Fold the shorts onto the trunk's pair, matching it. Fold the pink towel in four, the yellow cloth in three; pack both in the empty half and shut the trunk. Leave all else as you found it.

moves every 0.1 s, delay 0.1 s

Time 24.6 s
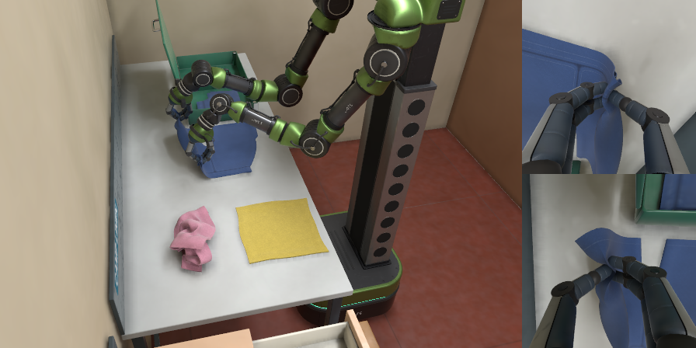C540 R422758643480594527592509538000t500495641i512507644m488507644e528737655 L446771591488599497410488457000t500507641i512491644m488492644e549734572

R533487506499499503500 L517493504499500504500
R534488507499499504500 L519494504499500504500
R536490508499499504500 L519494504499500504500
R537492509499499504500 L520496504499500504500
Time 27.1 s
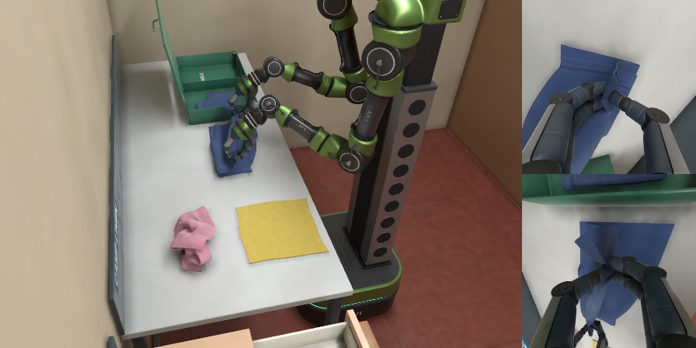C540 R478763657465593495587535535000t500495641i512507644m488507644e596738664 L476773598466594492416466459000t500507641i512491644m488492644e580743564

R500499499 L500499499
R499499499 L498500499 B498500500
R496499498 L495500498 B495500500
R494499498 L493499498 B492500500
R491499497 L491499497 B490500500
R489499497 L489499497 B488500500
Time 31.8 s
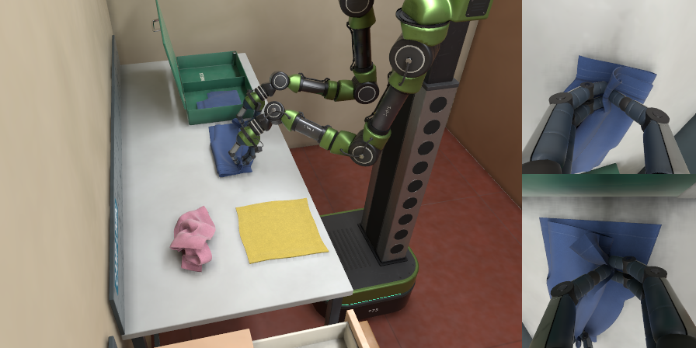C540 R485781659468595493587532537000t500494642i512508644m488508644e605741669 L481780599468595492415468458001t500508642i512490645m488490645e591742571

R506498502503500488500i500510502 L506499502503500488500t500514504i500490502m500490502
R507498502503500488500t500489502i500509501m500510501 L506498502504500488500t500509502i500492501m500492501
R507498502503500488500t500496500i500505500m500505500 L507499502503500488500t500504500i500496500m500496500
R508498503 L508499502502500491500i500498500m500498500
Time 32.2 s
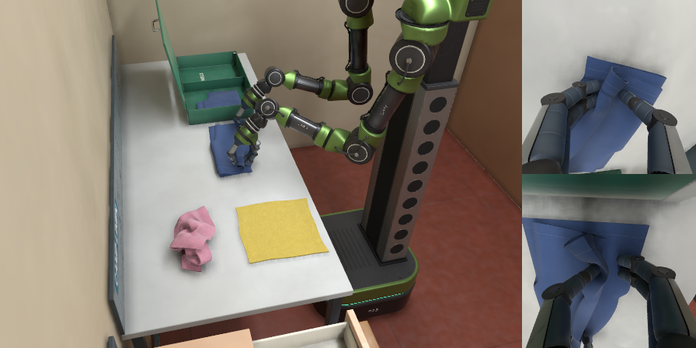C540 R487780660480598496591520537024t500478646i512519647m488520647e599743669 L482780599480598495412480457026t500522646i512480646m488480647e586741573

R509499503i500501500 L510499502
R513500505 L513500503
R515500505 L516500503
R517500506 L517500503
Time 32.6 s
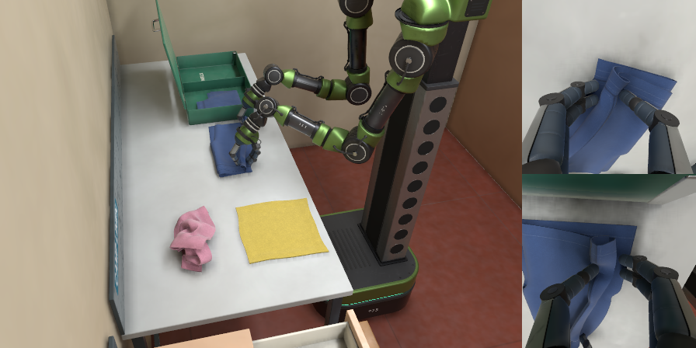C540 R491780662488599497592512538028t500477646i512522647m488522647e598743669 L486780600488599497410488457029t500524645i512478646m488478647e585740573

R517500506 L518500503
R517501506 L518501503
R517500506 L518501503
R516500506 L517500503
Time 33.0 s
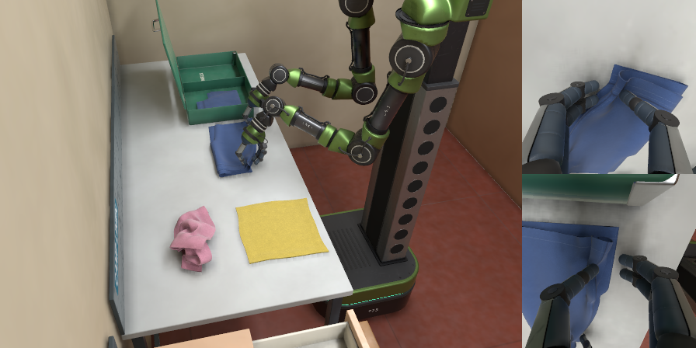C540 R496781664488599497592513538028t500477646i512522647m488522647e604742669 L492781601488599497410488457029t500524645i512478646m488478647e589741572

R515500505 L516500502
R513501504 L513500502
R510500503t500499500i500501500m500501500 L511500501t500501500i500499500m500499500
R508497502 L509498500
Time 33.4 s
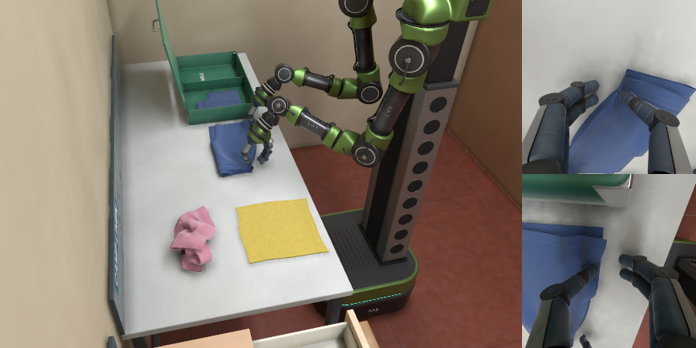C540 R501781665488599497592513538028t500477646i512522647m488522647e609740668 L497781602488599497410488457029t500524645i512478646m488478647e593742571

R507494501t500498500i500502500m500502500 L507494500t500502500i500498500m500498500
R506488500i500502500 L506488499m500498500
R506483499t500497500i500503500m500502500 L505483499t500502500i500497500m500497500
R505477498 L505477498i500498500
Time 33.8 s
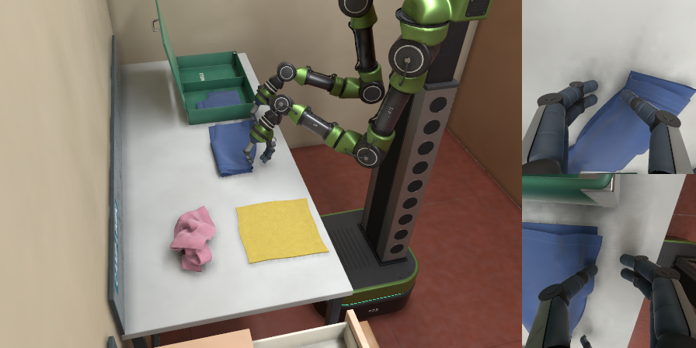C540 R503779666488599497592513538031t500475646i512524647m488524647e611740667 L499779602488599497410488457032t500525645i512476646m488476647e595743570

R505474497t500497500i500503500m500503500 L505474497t500502500i500497500m500497500
R504471497 L504471497
R503471496 L503471496
R502478497 L502478497
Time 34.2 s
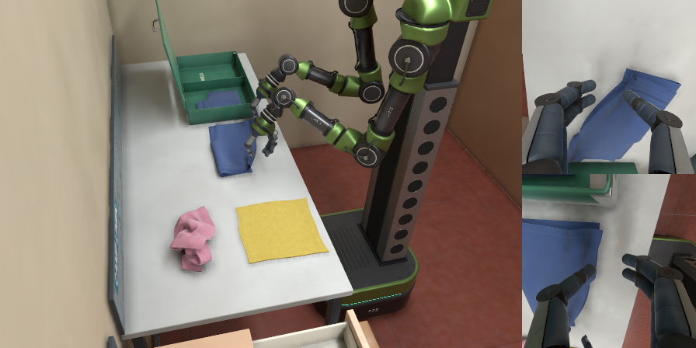C540 R504771665488599497592513538037t500472646i512527647m488526647e611740668 L500771601488599497410488457037t500527645i512473647m488473647e594743570

hold
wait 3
L502500500
hold
L502500501
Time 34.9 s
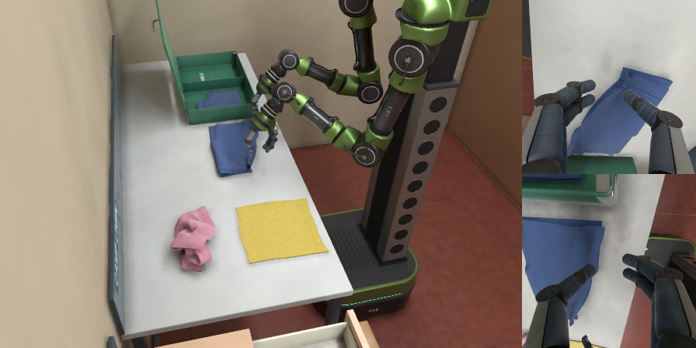C540 R504766664488599497592513538038t500472646i512527647m488527647e609740668 L500766601488599497410488457038t500528645i512473647m488473647e593742571

hold
hold
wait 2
R501495500e499497500 L501496500e500496500
R501489500e499490500 L501489500e500490500
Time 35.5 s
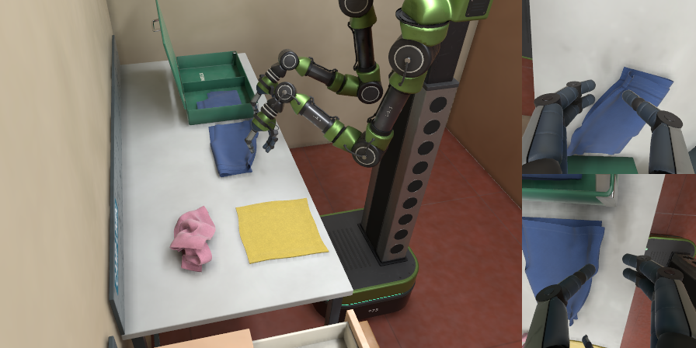C540 R504766664488599497592512538038t500472646i512527647m488527647e609740668 L500766601488599497410488457038t500528645i512473647m488473647e593742571

R501480500e499482500 L501481499e500482500
R501473500e498477500 L501473499e500476500
R501468500e497475500 L501468499e499474500
R501469499e497475500 L501469500e499473500
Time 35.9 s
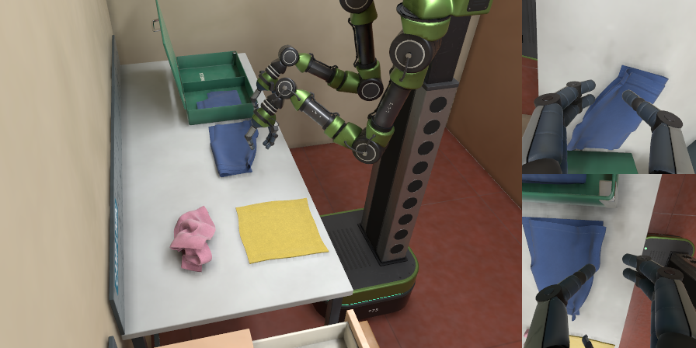C540 R504761664488599497592512538038t500472646i512527647m488527647e609736668 L500761601488599497410488457038t500528645i512473647m488473647e593738571

R501471499e498474500 L501471500e499474500
R501474499e499474500 L501473500e500474500
R501474500e499474500 L501474500e500474500
R502474500e500474500 L501474500e501474499
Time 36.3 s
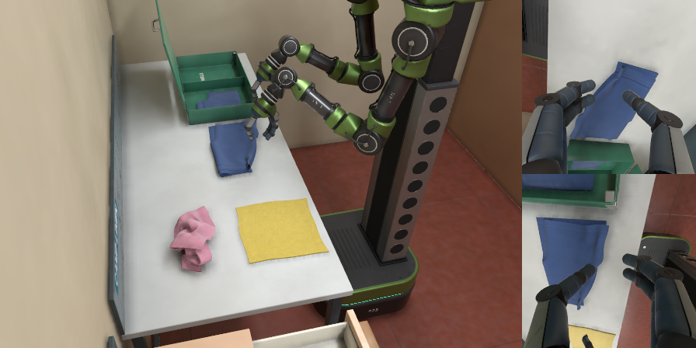C540 R504750664488599497592512538038t500472646i512527647m488527647e608727668 L500751601488599497410488457038t500528645i512473647m488473647e593729571

R502473500e499474500 L501474500e501474500
R501474500e499474500 L501473499e501474499
R501474500e499474500 L501474499e501474499
R501474499e499474500 L501474499e501474499
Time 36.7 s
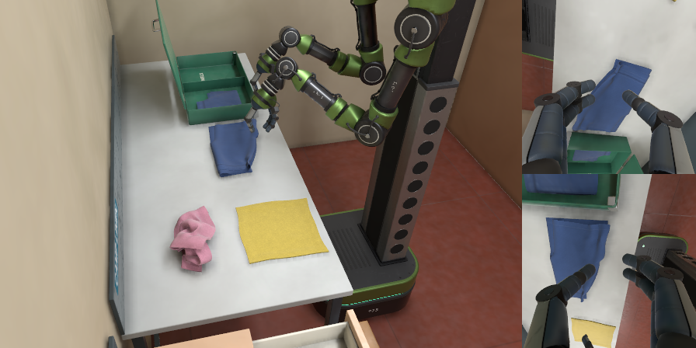C540 R504743664488599497592512538038t500472646i512527647m488527647e608718668 L500743601488599497410488457038t500528645i512473647m488473647e593720571

R501477499e501474500 L501478500e502474499
R501484499e502477500 L501483500e503478499
R502492500
hold
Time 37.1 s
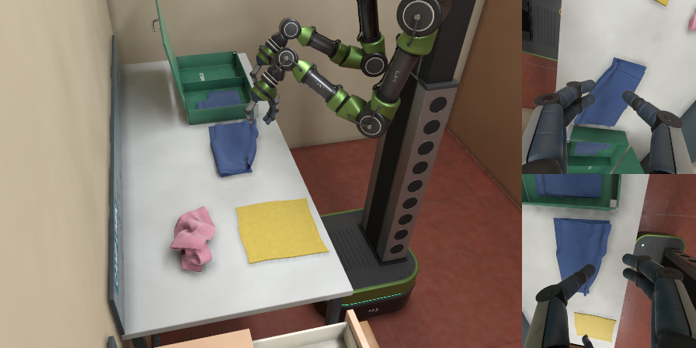C540 R504734664488599497592512538038t500472646i512527647m488527647e609709668 L500734601488599497410488457038t500528645i512473647m488473647e593711571

hold
hold
hold
R497503503506494500500t500494500i500506500m500506500 L502498494
R494508507512489500500t500488500i500512500m500512500 L503497487
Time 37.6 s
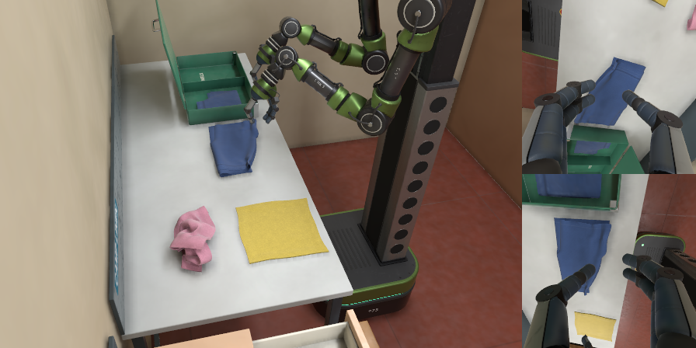C540 R504734664488599497592512538038t500472646i512527647m488527647e609708668 L500734601488599497410488457038t500528645i512473647m488473647e593710571

R490512509516484499500 L504496480500499500500
R489512510517483499500 L504495475
R487510509518483500500 L505495471500498500500
R487510509517482500500 L506494467500498500500
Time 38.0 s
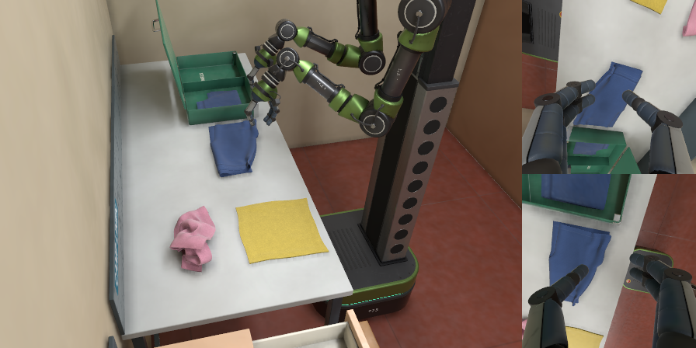C540 R501737667488599511585505552060t500461646i512538647m488538647e605709669 L501733596488599497411488457038t500528645i512473647m488473647e595710569

R487509507517482500500 L506493465500498500500
R487508507516482500500 L506493462500498499500t500501500
R486507505517482500500 L506493460500497499500
R485506505516482500500 L507493458
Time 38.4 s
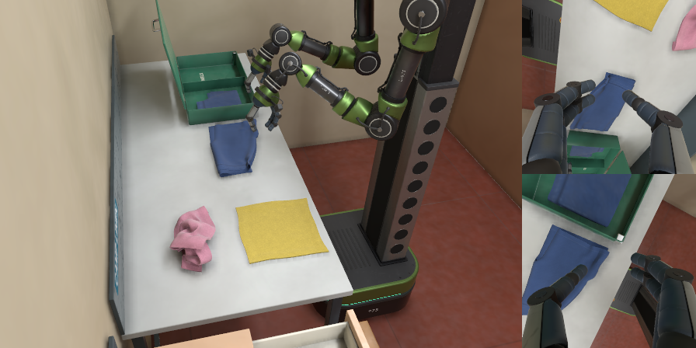C540 R497741671485595527572492569062t500460646i512539647m488539647e601710670 L502731584489599497412489455038t500528645i512473647m488473647e598711566

R484505503516481499500 L507492457500497500500
R484504503515481499500 L507492456
R484504501515481499500 L507492456499497499500
R483504500515481499500 L507492456499497499500
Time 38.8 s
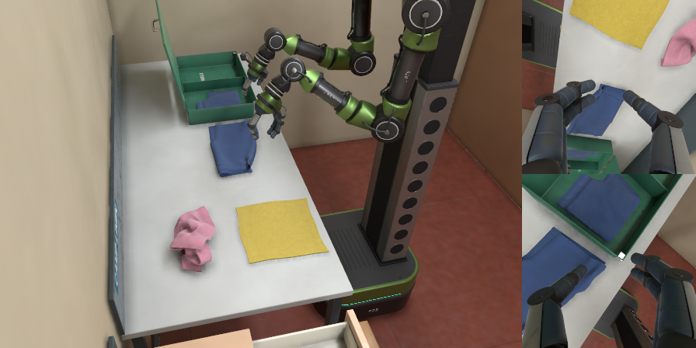C540 R492742672479590539558479579062t500460646i512539647m488539647e596711670 L504729572490599497413490452039t500529645i512473647m488473647e602711564

R483503499515481499500 L507492457
R482503498515480499500 L507492457500498499500
R482502496514480499500 L506492458500498500500
R482502495514480498500 L506493460499497500500
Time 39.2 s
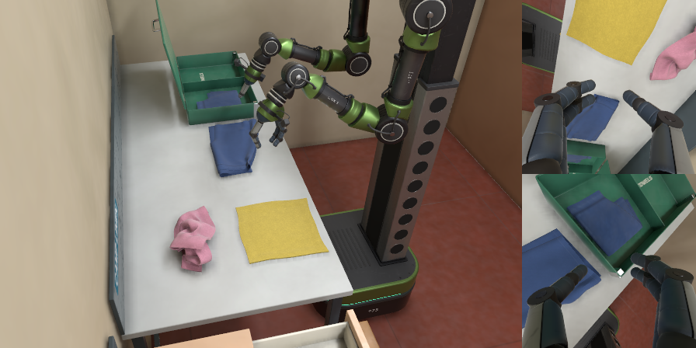C540 R484744673469581550536462585062t500460646i512539647m488539647e592711670 L506726555491600497414490450039t500529645i512473647m488473647e603711562

R483502493514480498500 L506493463499497500500
R483501492514480498500 L506494465
R483502491513480498500 L505494468500498499500
R482502490513480498500 L505495471
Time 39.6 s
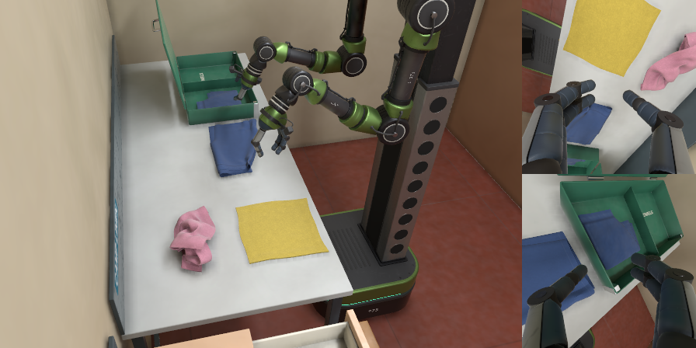C540 R478745671458573554515447583062t500460646i512539647m488539647e587712670 L507724542491600496416491447039t500529645i512473647m488473647e602711561

R482502488513480498500 L504495475
R483502487513479497500 L504496479499499500500
R484501485513479497500 L503497487499499500500
R485501485512479497500 L502498494
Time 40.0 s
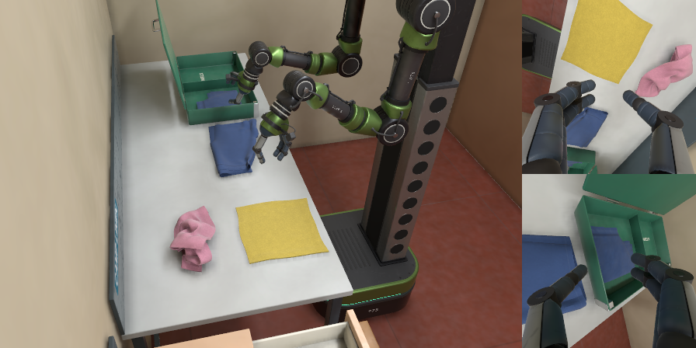C540 R472745668449567554497435576062t500460646i512539647m488539647e582712669 L508723534492600496416491446039t500529645i512473647m488473647e601711560

R485502484512479497500
R485502483512479497500
R486503482512479496500
R486503480511479496500
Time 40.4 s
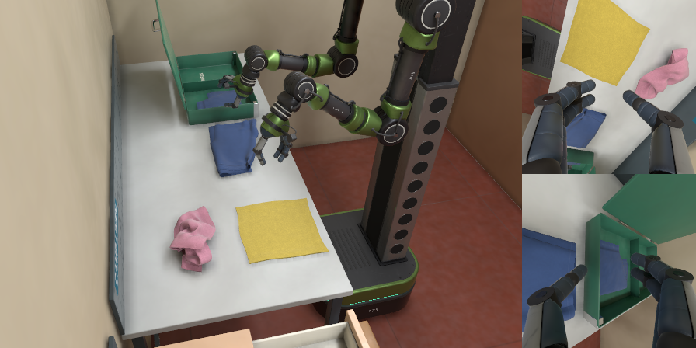C540 R465746662437561549474425560062t500460646i512539647m488539647e578711668 L509722531492600496417491445039t500529645i512473647m488473647e600711560

R487503480511479496500
R488504478511479496500
R489503478511479496500
R491505477511479495500
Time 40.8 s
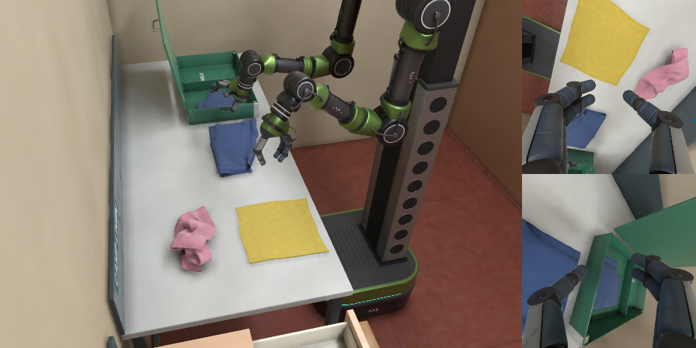C540 R461747656430558541459420544062t500460646i512539647m488539647e574711666 L509722531492600496417491445039t500529645i512473647m488473647e600711560

R491504477511479495500
R492505476511478495500
R493505476511478495500
R494506476511479494500
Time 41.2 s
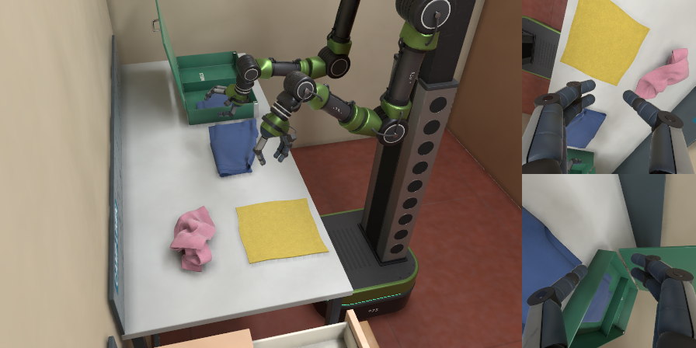C540 R457749648424558531447418521062t500460646i512539647m488539647e570711664 L509722531492600496417491445039t500529645i512473647m488473647e600711560

R496506476510479494500
R497506475510479494500
R498506475510479494500
R499507475510479493500
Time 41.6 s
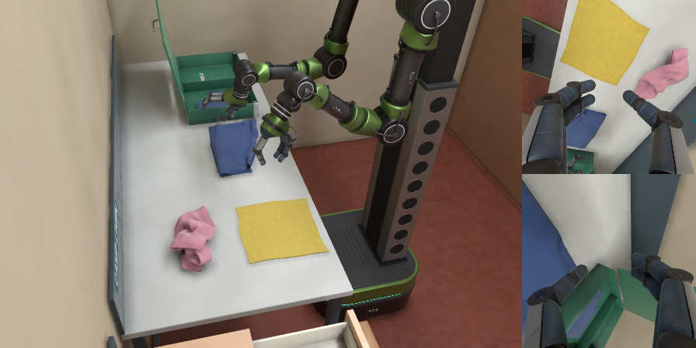C540 R454751639422560518439421496062t500460646i512539647m488539647e566710662 L509722531492600496417491445039t500529645i512473647m488473647e600711560

R500507475510479493500
R502507476510479493500
R503507475510479493500
R504507476510479492500
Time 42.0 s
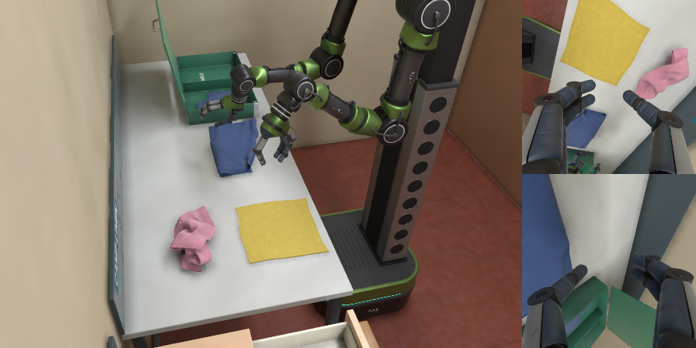C540 R454754629424565505437429469062t500460646i512539647m488539647e562709659 L509722531492600496417491445039t500529645i512473647m488473647e601711560

R505508476510479492500
R506507477510479492500
R507507478510479491500
R509507478510479491500
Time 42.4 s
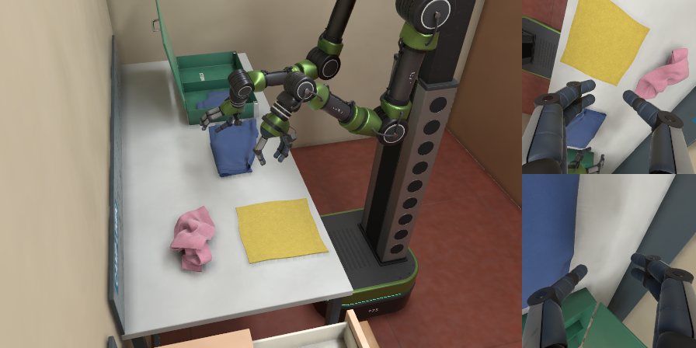C540 R455757620431572495441440446062t500460646i512539647m488539647e559707656 L509722531492600496417491445039t500529645i512473647m488473647e601711560

R510507479510480491500
R511507480509480491500
R511506480509480491500
R513506482510480490500
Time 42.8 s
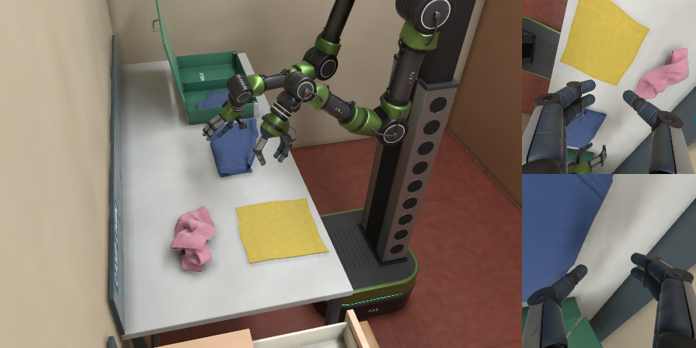C540 R458760614439579489450452428062t500460646i512539647m488539647e556706652 L509722531492600496417491445039t500529645i512473647m488473647e601711560

R514506482510480490500
R514505483510480490500
R515505485510480489500
R516503485510480489500
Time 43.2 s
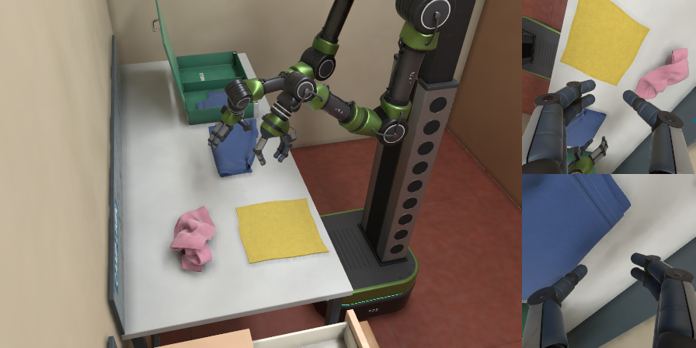C540 R462762607452587486464466413062t500460646i512539647m488539647e553704648 L509722531492600496417491445039t500529645i512473647m488473647e601711560

R517503486510481489500
R517502487509481489500
R517501488509481488500
R518501490510481488500
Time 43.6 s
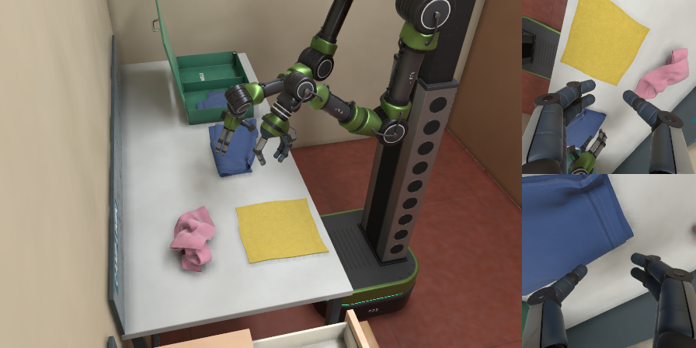C540 R467764602467594487482480404062t500460646i512539647m488539647e551702644 L509722531492600496417491445039t500529645i512473647m488473647e601711560

R519500490510481488500
R519499491510481488500
R519498492510482487500
R519498493510483488500
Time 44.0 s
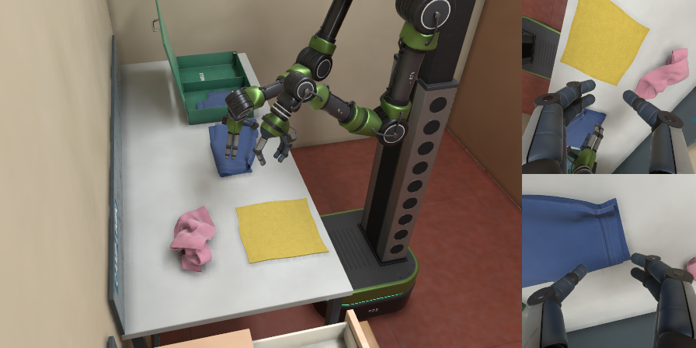C540 R474764598485599493505494400062t500460646i512539647m488539647e549700640 L509722531492600496417491445039t500529645i512473647m488473647e601711560

R516506496508486490500
R513514497506490493500
R509525499
R506530500
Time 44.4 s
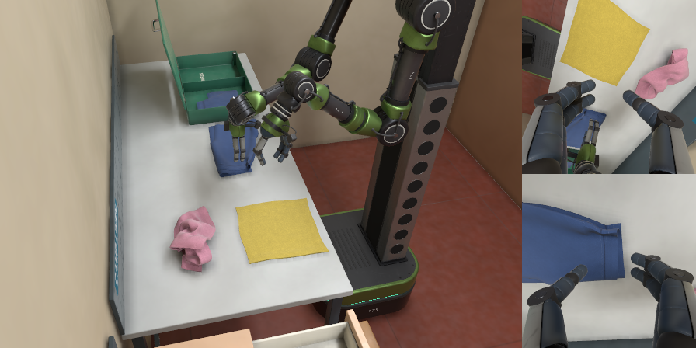C540 R480765596498600501521501402062t500460646i512539647m488539647e547698636 L509722531492600496417491445039t500529645i512473647m488473647e601711560

R503523500
R502512501
hold
hold
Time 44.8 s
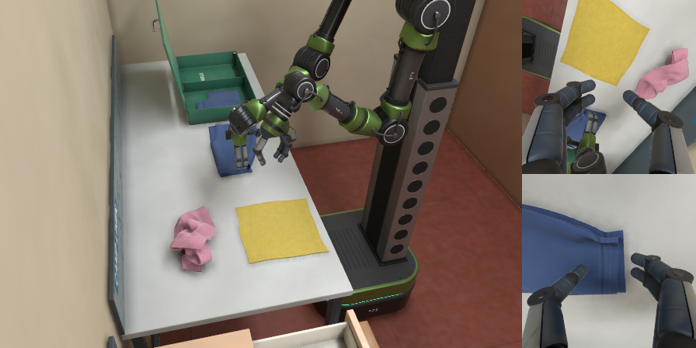C540 R481774595500600503523503403062t500460646i512539647m488539647e546697634 L509722531492600496417491445039t500529645i512473647m488473647e601711560

hold
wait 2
R500499501 L500499501
hold
R500499502
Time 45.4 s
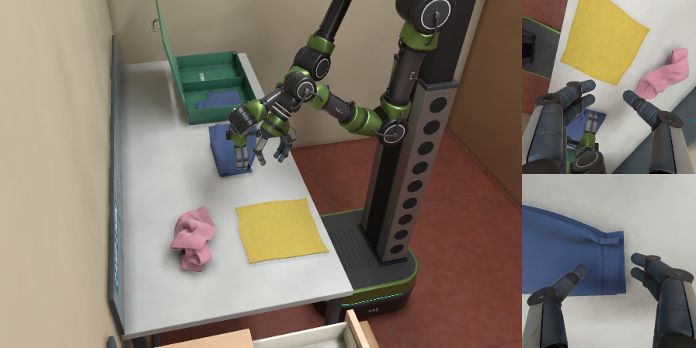C540 R482774596500600503523503403062t500460646i512539647m488539647e547697634 L509722531492600496417491445039t500529645i512473647m488473647e601711560

hold
hold
hold
R500500501
R500504501
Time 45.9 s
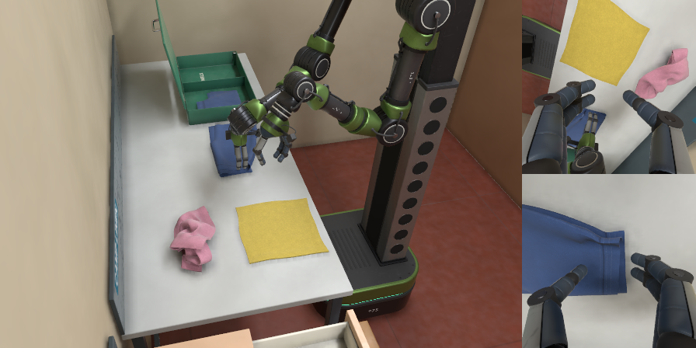C540 R481774596500600503523503403062t500460646i512539647m488539647e547697635 L508722531492600496417491445039t500529645i512473647m488473647e600711560

R500508501
R501512501
R501514501
R501515501
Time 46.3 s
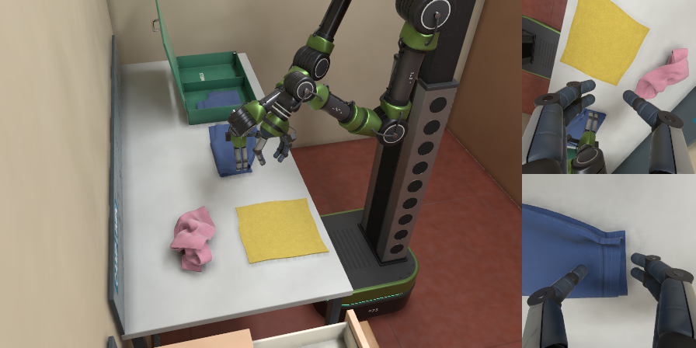C540 R481777596500600503523503403062t500460646i512539647m488539647e546696634 L508722531492600496417491445039t500529645i512473647m488473647e600711560

R501515501
R501514501
R501513501
R501510501
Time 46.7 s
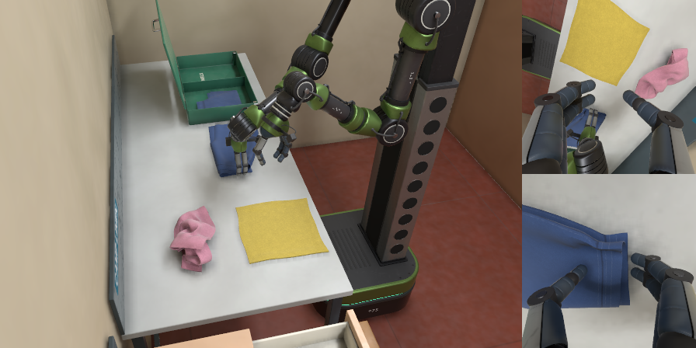C540 R481782596500600503523503403062t500460646i512539647m488539647e544695632 L508722531492600496417491445039t500529645i512473647m488473647e600711560

hold
R501505502m500501500
R501503502t500501500 L499500501
hold
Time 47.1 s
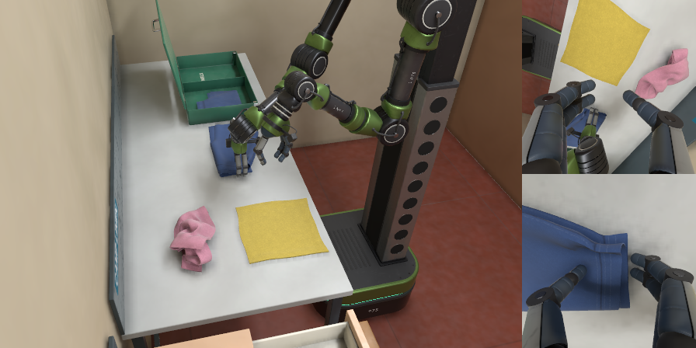C540 R481783596499600503523503403062t500459646i512538646m488538647e543694631 L509722531492600496417491445039t500529645i512473647m488473647e600711560

R501502502i500501500
Rm500501500
hold
hold
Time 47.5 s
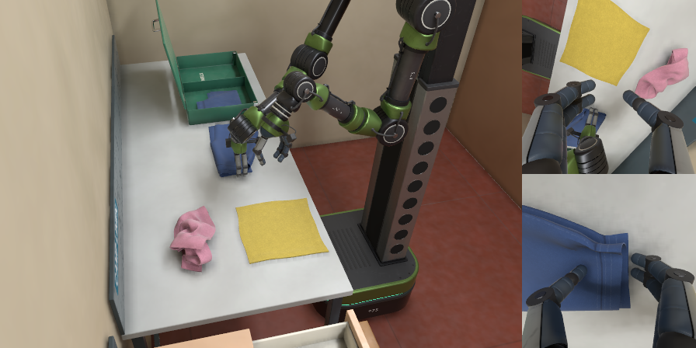C540 R481783596500600503523503403062t500460645i512539646m488539646e543694632 L509722531492600496417491445039t500529645i512473647m488473647e600711560

hold
L500499501
hold
R501501502t500505500i500497500m500497500
R501501503t500510499i500492500m500492500
Rt500519496i500485498m500485498
R501501503t500529491i500477495m500477495
R501501503t500529490i500477494m500477494
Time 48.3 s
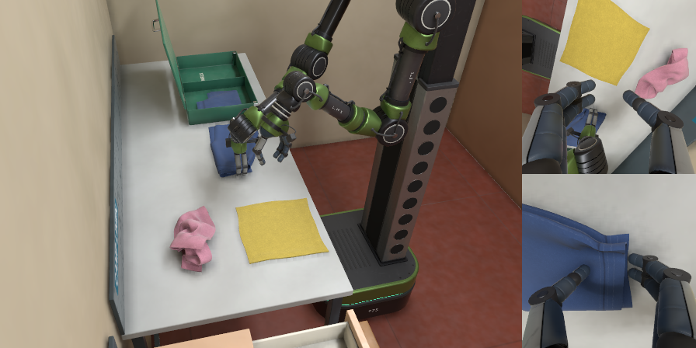C540 R481783596500600503523503403048t500467644i512533646m488533646e544694632 L508722531492600496417491445039t500529645i512473647m488473647e600711560

R500501503t500518494i500484496m500484496
R500501503t500503501i500497500m500497500
R500500503t500488507i500508504m500508504
Rt500479508i500515505m500516505
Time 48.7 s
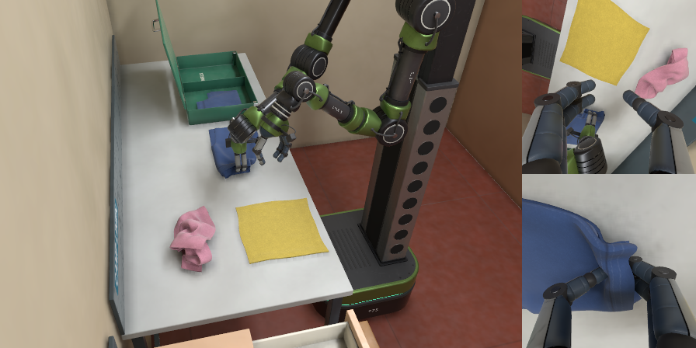C540 R481784597500600503523503403005t500491637i512513642m488513642e544695633 L508722531492600496417491445039t500529645i512473647m488473647e600711560

R501499503t500483506i500511504m500512504
R501501504t500484504i500511503m500511503
Rt500490503i500507502m500506502
R501503504t500491503m500505502
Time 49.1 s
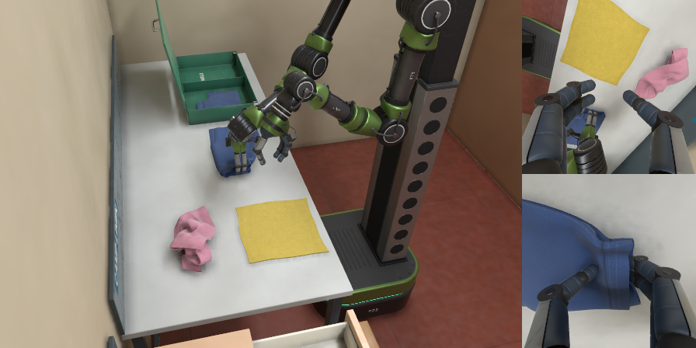C540 R481783597499600503523503403031t500476644i512523646m488524646e544695633 L508722531492600496417491445039t500529645i512473647m488473647e600711560

Rt500496501i500503501m500503501
R501503504t500506499i500496499m500496499
R501503504t500514496i500489497m500489497
R501503505t500522492i500482495m500482495
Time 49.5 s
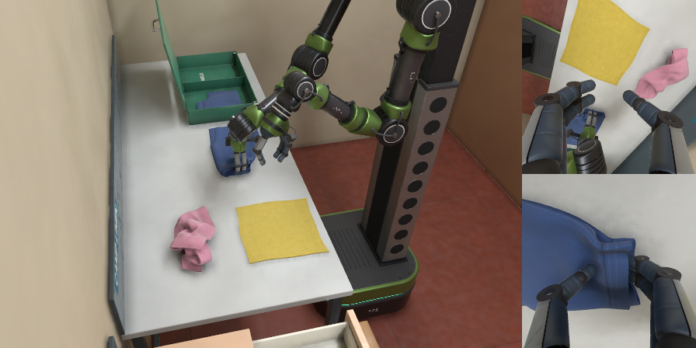C540 R480783598499600503523503403032t500475645i512524646m488525646e544695633 L508722531492600496417491445039t500529645i512473647m488473647e600711560

Rt500527487i500478492m500477492
R501501503t500520491i500483494m500482494
R501501503t500510497i500489497m500489497
R501502503t500506499i500492498m500493498
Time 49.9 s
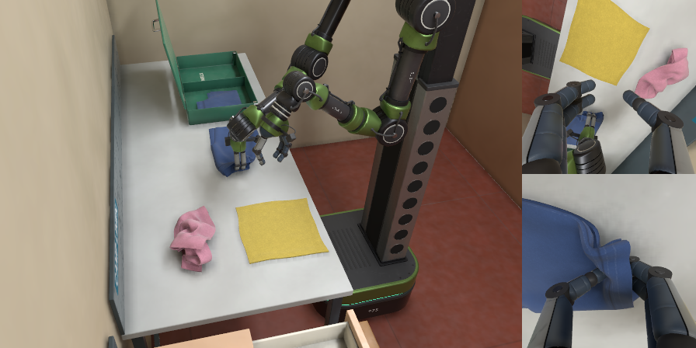C540 R480783599500600503523503403001t500492639i512510643m488511643e544696634 L508722531492600496417491445039t500529645i512473647m488473647e600711560

R501502503i500492498m500492498
R501502503t500507498i500492498
R501502504t500509497i500490497m500491497
R501502504t500513494i500487495m500488495
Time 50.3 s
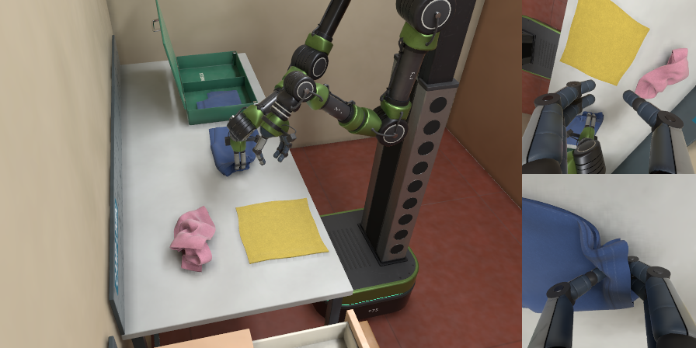C540 R480784599500600503523503403002t500492640i512510644m488511644e544696634 L508722531492600496417491445039t500529645i512473647m488473647e600711560

R501502504t500516492i500484493m500485493
R501502504t500516491m500484493
R501503504t500518490i500482492m500483492
R500502504t500519489i500481491m500481491
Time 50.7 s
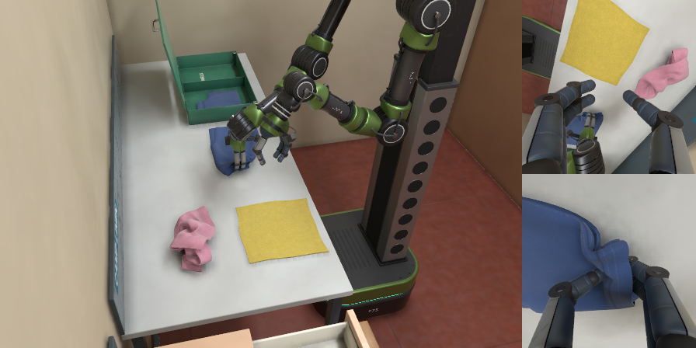C540 R480784600500600503523503403000t500494640i512510644m488510644e544696635 L508722531492600496417491445039t500529645i512473647m488473647e600711560

R500502504
R500503504i500481491
R501503504
hold
